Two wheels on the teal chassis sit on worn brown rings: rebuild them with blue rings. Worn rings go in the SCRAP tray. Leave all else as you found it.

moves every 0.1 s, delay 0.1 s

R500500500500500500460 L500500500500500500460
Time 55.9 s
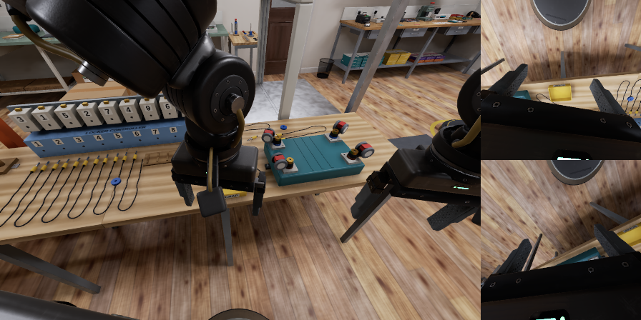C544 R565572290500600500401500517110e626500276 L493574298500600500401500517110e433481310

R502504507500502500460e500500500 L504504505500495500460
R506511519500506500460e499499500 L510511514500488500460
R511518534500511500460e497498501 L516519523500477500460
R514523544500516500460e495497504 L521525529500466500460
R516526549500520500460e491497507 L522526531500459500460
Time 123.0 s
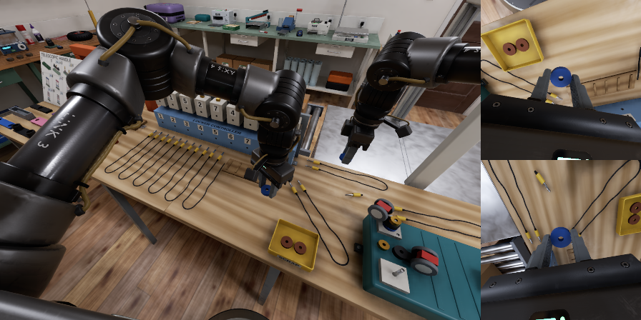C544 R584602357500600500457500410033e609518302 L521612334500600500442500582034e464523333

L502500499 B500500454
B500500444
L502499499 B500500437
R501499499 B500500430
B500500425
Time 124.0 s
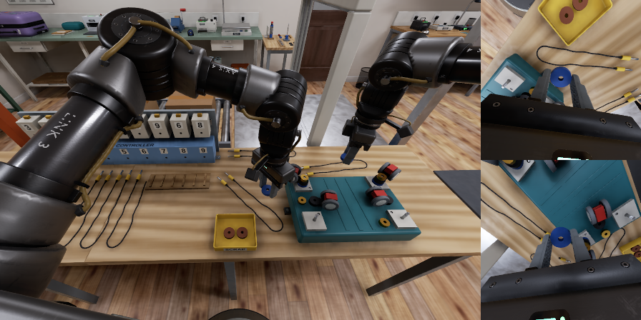C544 R585602357500600500457500410033e609518302 L521612334500600500442500582034e464523333

B500500429
R499500500 B500500435
L499500500 B500500444
B500500453
L498500500 B500500464
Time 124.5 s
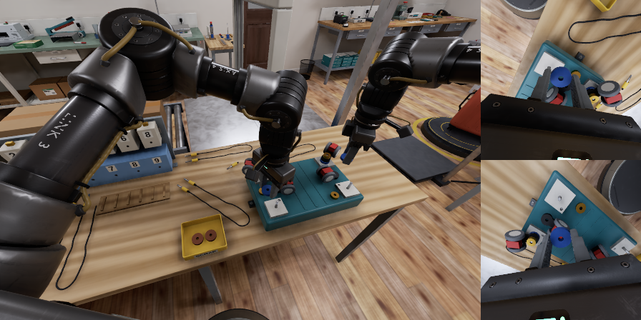C544 R585603357500600500457500410033e609518302 L521613334500600500442500582034e463523333

R498499500 B500500475
L498500500 B500500487
R497500501
L498500501
hold
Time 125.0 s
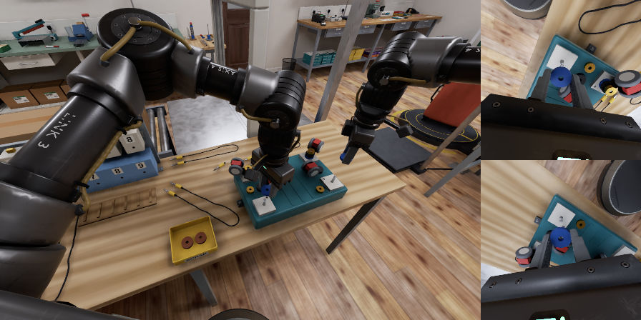C544 R584603358500600500457500410033e608518303 L521613334500600500442500582034e463523333

hold
hold
R500511500 L500505500
R500524500 L500512500
R500538500 L500518500
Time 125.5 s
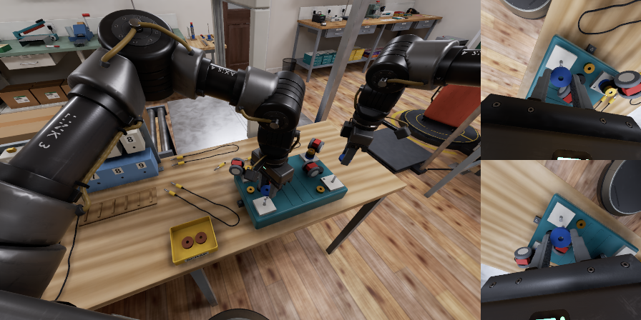C544 R584607358500600500457500410033e609521304 L521615335500600500442500582034e463524334

R500543500 L501520501
R500538500 L500518500
R500525500 L500512500
R500512500 L499506499
hold
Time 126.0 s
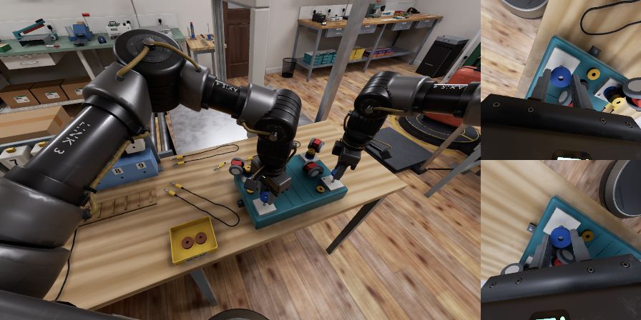C544 R584622358500600500457500410033e610530306 L521622334500600500442500582034e464530335

hold
hold
R500500500 L500501500
R500502500 L500502500
R500503500 L500504500
R500504500 L500504500
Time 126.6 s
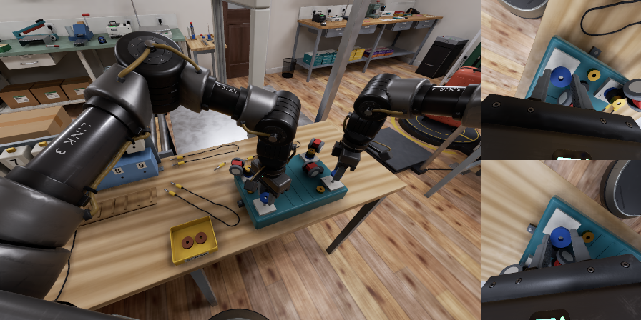C544 R584623358500600500457500410033e610531306 L521623334500600500442500582034e464530335

R500505500 L500505500
R500505500 L500505500
R500504500
hold
hold
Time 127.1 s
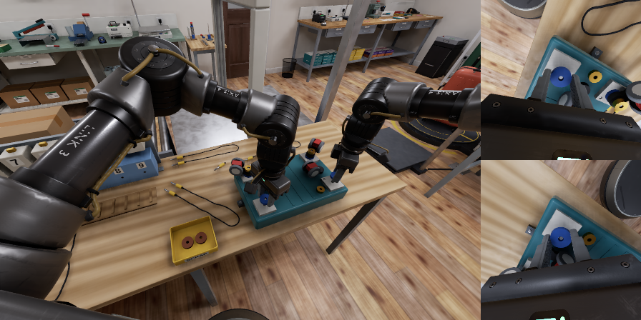C544 R584625358500600500457500410033e610532307 L521625335500600500442500582034e465532335

hold
R500504500 L500505500
R500509500 L500510500
R500512500 L500513500
R500512500 L500512500
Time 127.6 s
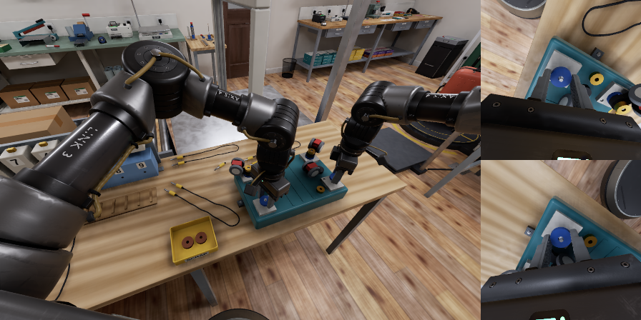C544 R584628358500600500457500410033e610534307 L521628335500600500442500582034e465534336

R500511500e498504502 L500511500
R500508500500500500513 L500508500500500500510
R500504500 L500504500
hold
hold
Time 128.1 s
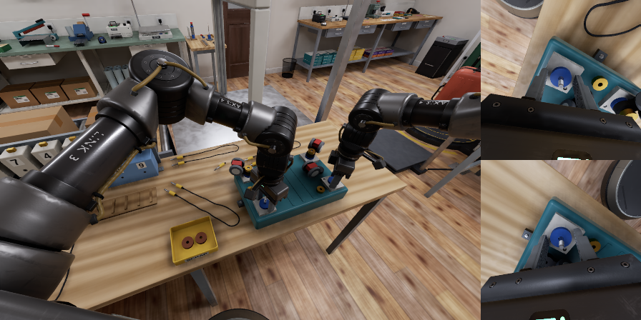C544 R584632358500600500457500410045e610536308 L521631335500600500442500581044e466537336

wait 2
R500488500 L500490500
R500475500500499500500 L500480500500501500503e498483497
R498463504500491500500 L500471503500503500500e496476496
R495461507500481500500 L499470507500507500500e496476495
R491468517500470500500 L499474520500517500500
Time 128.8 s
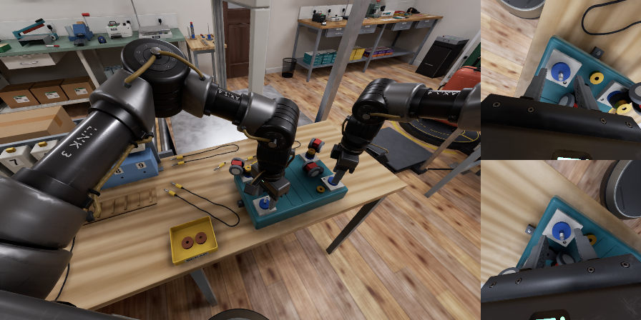C544 R584621359500600500464500407045e608528307 L521623335500600500444500583047e464529335

R488481525500462500500 L498481532500527500500
R486494531500459500500 L498490539500531500500
R486503532500461500500e462511518 L498497538500529500500
R489510523500472500500e472519515 L500503526500520500500
R494515512500483500500e485519510 L500507513500510500500
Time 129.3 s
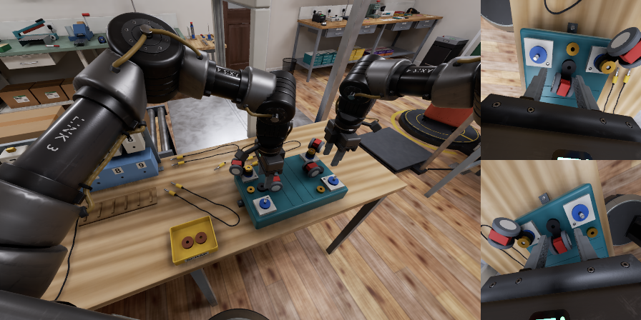C544 R578615371500600500525500403045e592529313 L520617351500600500485500599047e466524333

R498511504 L501507504
L500503501501501500500
hold
hold
R500500500
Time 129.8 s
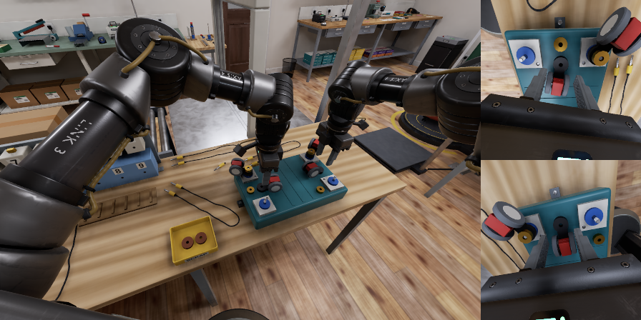C544 R577619374500600500535500406045e590531315 L520619353500600500490500600047e466526333

R501507500 L500507500500498500500
R501520499 L500519499500496500500
R501529499 L499529499499496500500
R500532500 L499531500
R500526501e502523503 L500527500500499500500
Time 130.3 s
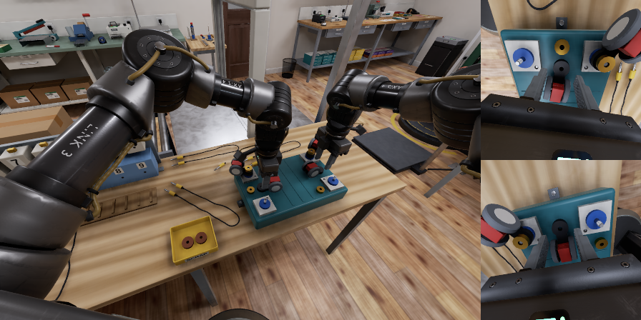C544 R577627373500600500534500406045e591538316 L520627353500600500486500599047e467533335

R500519500 L500519499
R501510499501500499500 L500511499
R500504499
hold
hold
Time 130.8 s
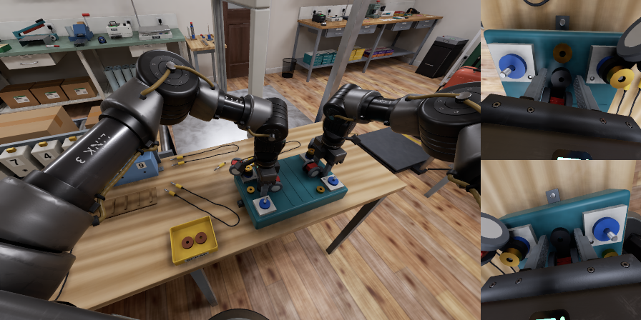C544 R577634373500600500534500406045e591542316 L520634353500600500486500599047e467537336

R500500500500500500460 L500499500500500500460
R500500500500500500460 L500499500500500500460
R500500500500500500460 L500500500500500500460
L500500500500500500490
L500500500500500500490
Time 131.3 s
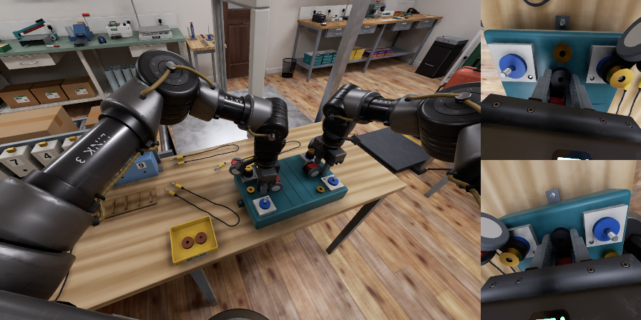C544 R577634373500600500534500406032e591543316 L520634353500600500486500599032e467537336

L500500500500500500490
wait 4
R500489500500501500500 L500494500e501492498
R500478499500505500500 L500487499500499500500
R501467497500520501500 L500477496500495500500
R502465492500536501500 L500471491500489500500
R505470488499544500500e514482492 L500470482500481500500
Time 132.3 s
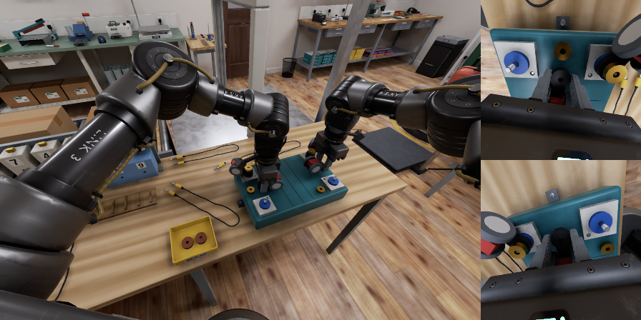C544 R578625373500600501518501402032e594537314 L520628352500600500481500598032e466531335

R507476484499546500500e519483490 L501475473500475500500
R509484480499547500500e523483487 L501482466500473500500
R510490476500546500500e527484485 L501489466500475500500
R512500473500546500500e529492485 L501497471500481500500
R512507474500542501500e529500486 L501504481499488500500
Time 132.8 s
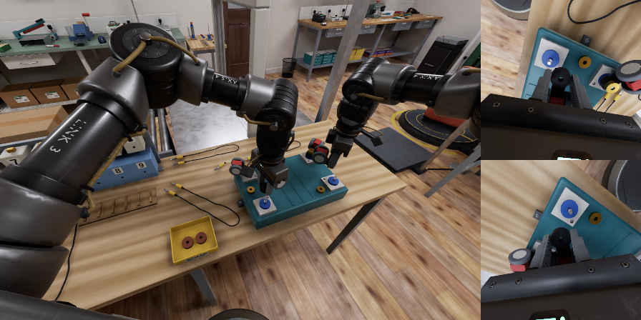C544 R582616364501600500442501418032e606529308 L521618338500600501444499583032e463527335

R508514482499528501500e518504492 L501509490
R503515493499514501500e507503497 L500510497
R500511499e500504501
hold
hold
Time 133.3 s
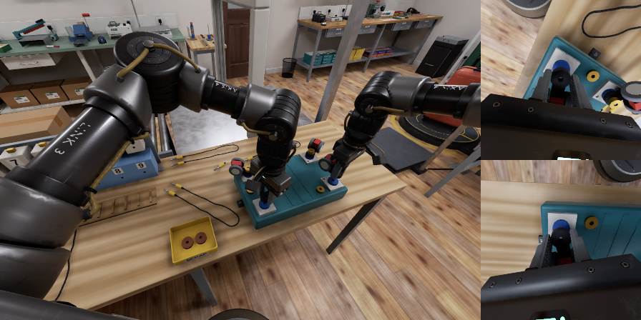C544 R584622357500600499418499442032e610531306 L521622334500600499438500579032e464530335

hold
hold
L500500500
R499500500
R499501499 L500501500
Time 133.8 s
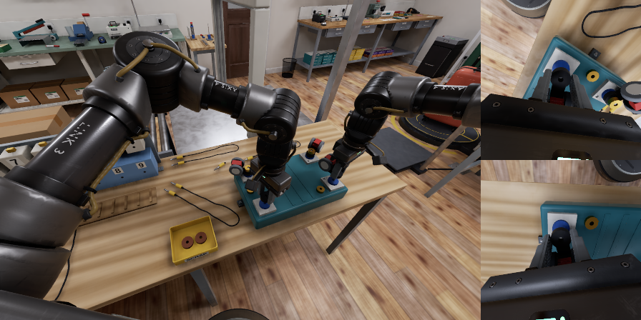C544 R584622358500600499418499442032e610531306 L521621334500600499438500579032e464530335

R499502499 L500502500
R499503499501500500500 L500504500
R500504500 L500505500
R500504500 L500505500
R500504500 L500504500
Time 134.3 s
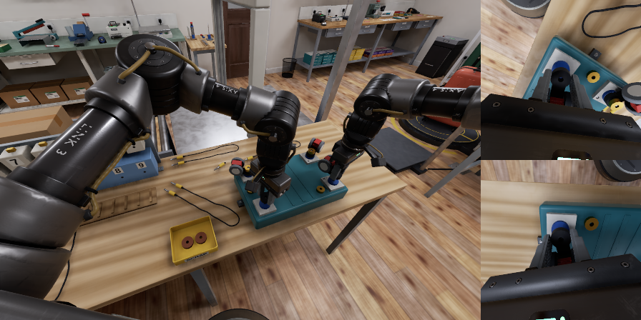C544 R584623357500600500418500442032e611532306 L521623334500600499438500579032e464531336

R499503500 L499503500
hold
hold
L500499499
hold
R500502499 L500502500
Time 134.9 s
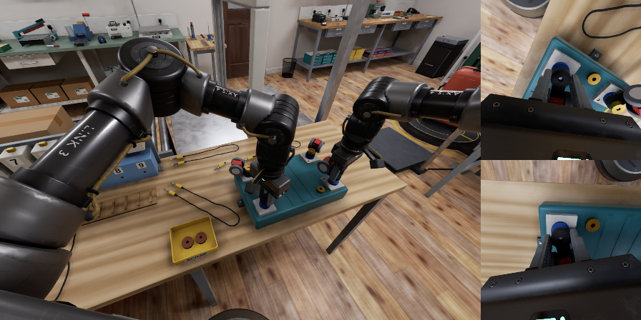C544 R584624357500600500418500442032e611533306 L521624334500600499438500579032e464532336

R500507500 L500507500501499500500
R500511500 L500511500
R500511500 L500511500
R500507500500500500512 L500508500500501500512
R500503500
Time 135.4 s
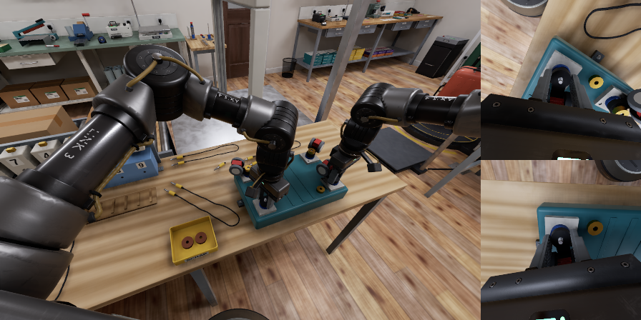C544 R584629357500600500418500442036e611536307 L521629334500600500438500578032e465535336

hold
hold
hold
hold
hold
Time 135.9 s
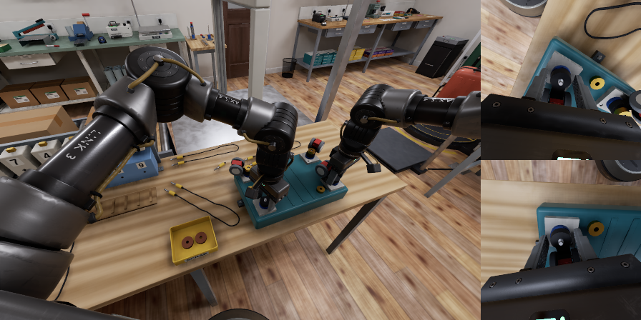C544 R584629358500600500418500442044e611536307 L521629334500600500438500579044e465535336

hold
R500486500 L500490500
R499471500500499500495 L500479500500500500495
R498456499500493500500 L500467500e495475496
R495453496500485499500 L498463501e494473495
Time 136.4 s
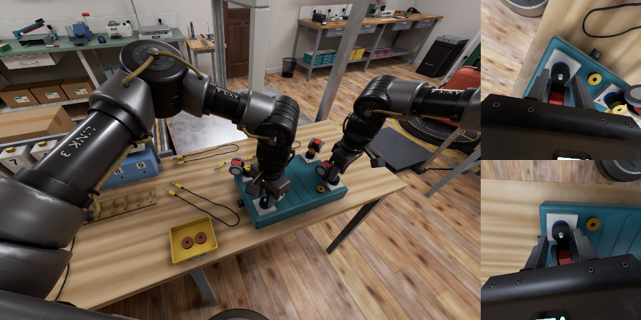C544 R584620357500600500420500440039e611530306 L521622334500600500438500579039e464530335

R487459491500473499500 L493467508e490476496
R479474486500462500500 L488479516e486485499
R474493485500456500500 L482493526e482493502
R475508486500455500500 L479504531
R480525488499456500500e492502505 L481516528
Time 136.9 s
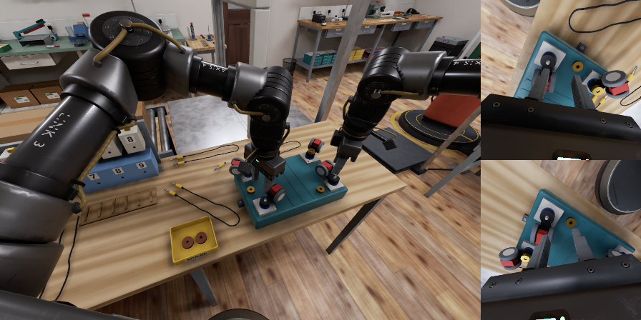C544 R574609352500600501470501404039e608520304 L514613344500600500438500579039e457524335

R486534491499460500500e493510508 L485524521
R493535495500474500500 L492526511
R498528498500488501500 L497520505
R500516500 L500511500
hold
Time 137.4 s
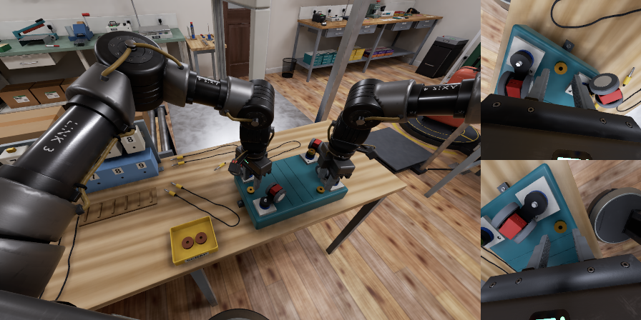C544 R571624349500600500510500400039e606526307 L510624349500600500438500579039e455531337

L500500499
hold
hold
R504507500 L502506502500487500500
R506515500501500499500 L503513504500476499500
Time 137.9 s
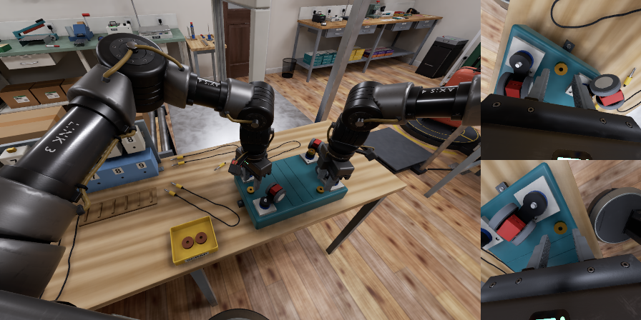C544 R571624349500600500509500400039e607527307 L511624350500600500434500575039e455532338

R506521500 L502520503500478499500
R502521501500500500500 L500522502500488500500
R500517500 L499519501
R499512500500500500460 L500513500500499500460
R500506499 L500507499
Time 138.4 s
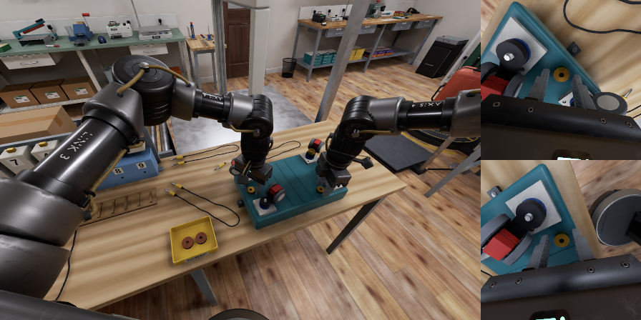C544 R572633349500600500509500400039e607533308 L511633351500600500420500560039e456540339

hold
hold
hold
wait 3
R500490500500499500500 L500495500
R500479500500495500500 L500489500
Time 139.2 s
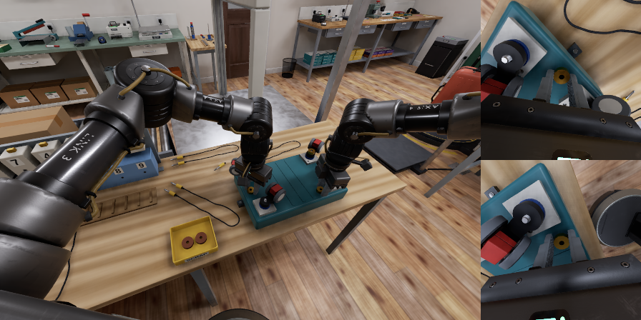C544 R572634349500600500509500400025e607533308 L511634350500600500420500560025e456540339

R500469501500481500500e497474494 L500478500500501500500
R501467500500466500500e498475493 L500471498500503500500e499477496
R502468501500457500500e500479493 L502464497500505500500
R503473502500455500500 L503463495500507500500
R504476504500455500500 L506464492500508500500
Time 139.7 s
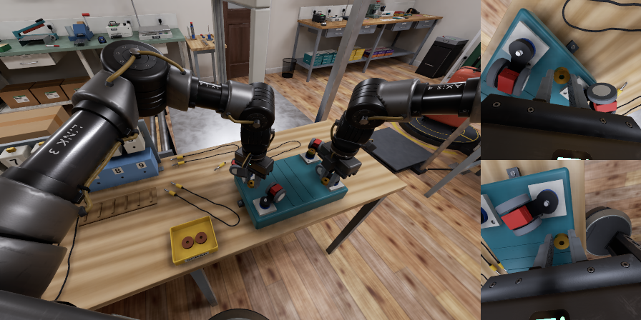C544 R573619350500600500553500415025e607522305 L512621350500600500423500564025e455529337

R505478505500454500500e499487495 L509467488500509500500e506470490
R506479505500455500500 L512473482500510500500e512469487
R509481507500455500500e500492496 L516480478500510500500
R512485509500455500500e500494497 L517493476500509500500
R515492512500455500500e501501500 L517506477500507500500
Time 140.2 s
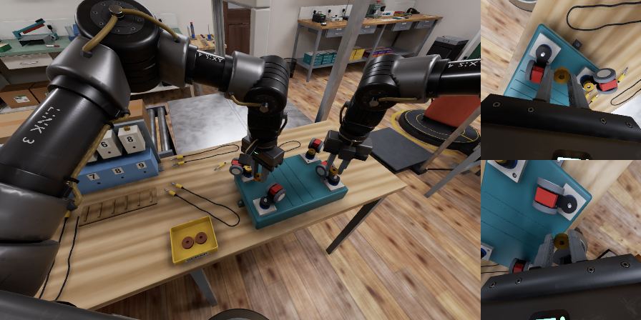C544 R576609353500600500597500478025e607516303 L517608342500600500434500575025e460518333

R516503514500455500500e500506503 L512520483500506500500
R515514514500457500500e501515506 L508527489499505500500
R510525510501463500500e502520507 L504527494
R506531505501471500500e504524507 L501521498500501500500
R503529501501483500500e505523506 L500516500
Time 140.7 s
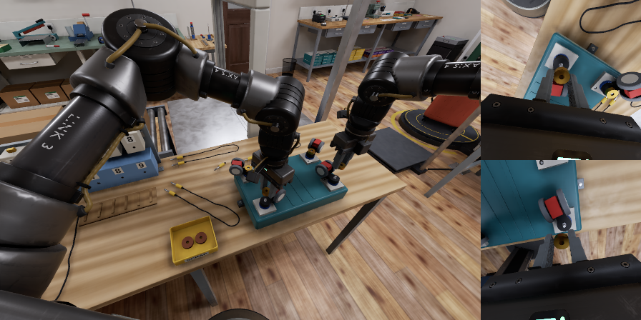C544 R583614358499600500589501546025e607523305 L522618335500600499441500580025e465525333

R501520500e504517504 L500510500
R499510499e502511503 L500506499
R499503500e500503501
Re499501501
hold
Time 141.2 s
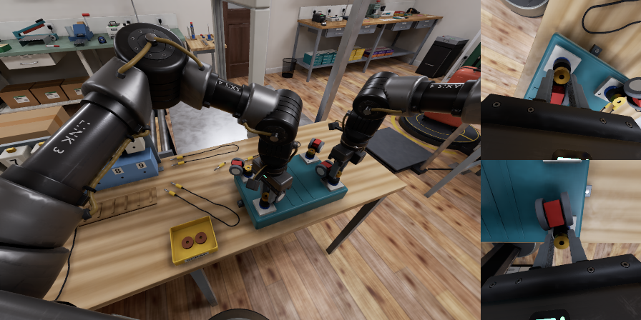C544 R583622359499600500584500555025e608528307 L522622335500600500441500581025e466527334

hold
R500501499 L500500501
R500502499 L500502501
R500504499 L500504500
R500505500 L500504500
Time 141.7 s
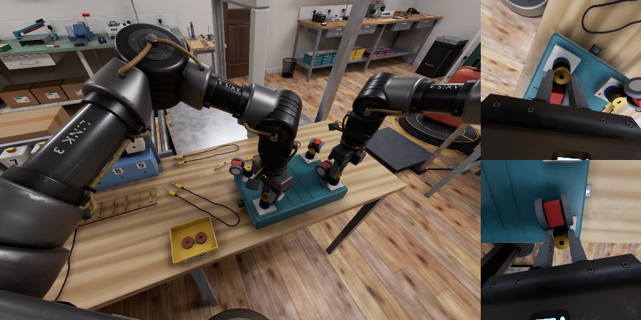C544 R583622359499600500584500555025e608529307 L522623335500600500441500581025e466528334

R500505500 L500505500
R499505500 L500505500
hold
hold
hold
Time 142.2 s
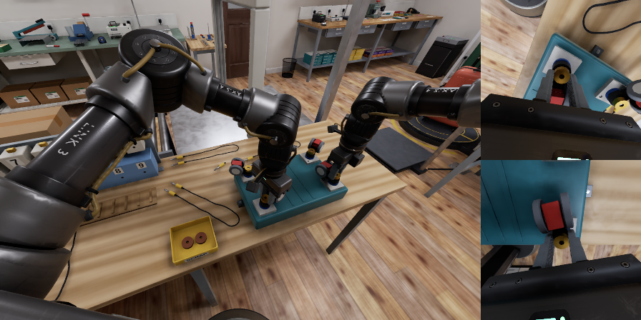C544 R583624359500600500584500555025e608530307 L522624335500600500441500580025e466529334

hold
R499500500499503500500 L500500500500504500500
R500500500499517500500 L500500499500523500500
R501500500500534500500 L501500498500545500500
R502500500500545500500 L500500497500558500500e506486494
R502500500500548500500 L500500497500561500500
R502500500500548500500 L499500497500561500500
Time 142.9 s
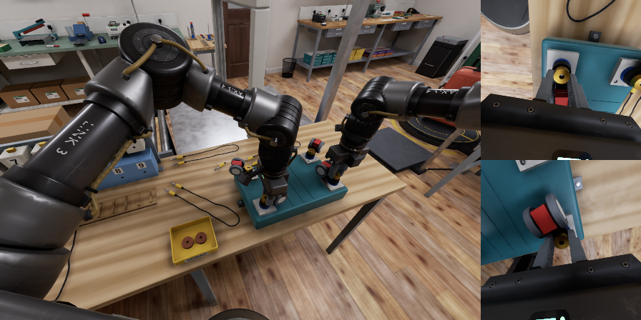C544 R584625359500600500599500512025e610534307 L522625335500600500497500600025e468525332

R502500500500547500500 L499500498500561500500e505486493
R502500499500547500500e503503499 L498500498500561500500
R502500499500547500500 L498500498500561500500
R502500499500547500500e502501499 L497500499500561500500
R501500499500546500500e502498498 L497501499500561500500e502493496
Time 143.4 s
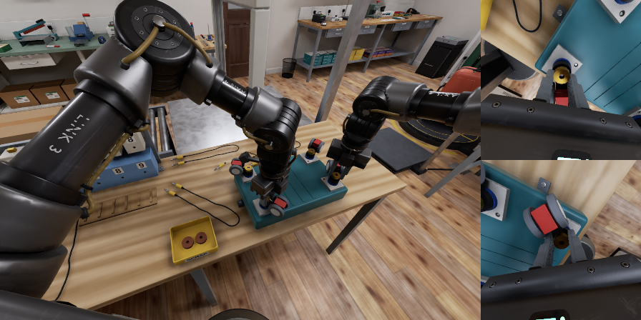C544 R585625359500600500577500436025e612536307 L522625333500600500585500552025e470518329

R501500498500547500500 L497501500500561500500
R501501498500547500500e502499498 L497501501500561500500e500499500
R501501498500547501500e503499498 L497501501500560500500
R501501498500547500500 L497501502500561500500e497502502
R500501498500547500500e501498499 L498501502500561500500
